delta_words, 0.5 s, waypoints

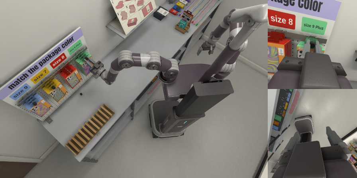R 648 1220 914, 0 100 0, 100 0 10, 94. L -316 1035 706, -76 -21 61, 63 -1 78, 19. Base. Camera 1435, 2 91 42, 100 -2 0

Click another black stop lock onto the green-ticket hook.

R left 1 away 1 L right 2 down 2 tipaway 0 close 18 B500500500
